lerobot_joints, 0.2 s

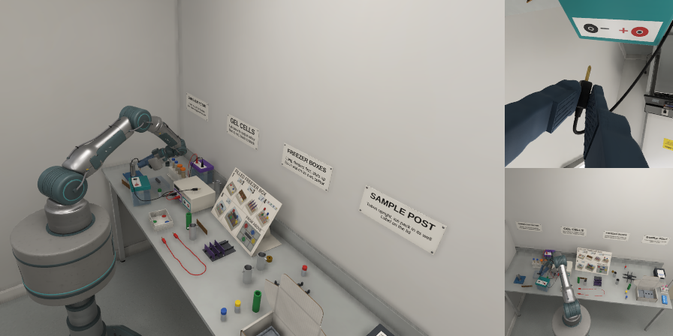R joints -27 60 75 48 90 -142, 441 411 1085, -76 45 -47, -52 -85 2, 11. Torso joints 348. Base. Camera -20 -1203 1920, 55 70 -45, 81 -58 8
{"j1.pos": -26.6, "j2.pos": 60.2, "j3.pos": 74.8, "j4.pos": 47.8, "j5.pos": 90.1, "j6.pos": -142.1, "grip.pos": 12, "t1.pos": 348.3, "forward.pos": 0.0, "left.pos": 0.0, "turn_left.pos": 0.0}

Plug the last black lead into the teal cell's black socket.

{"j1.pos": -28.0, "j2.pos": 62.4, "j3.pos": 74.4, "j4.pos": 49.3, "j5.pos": 90.1, "j6.pos": -143.3, "grip.pos": 0, "t1.pos": 348.4, "forward.pos": 0.0, "left.pos": -0.1, "turn_left.pos": 0.0}
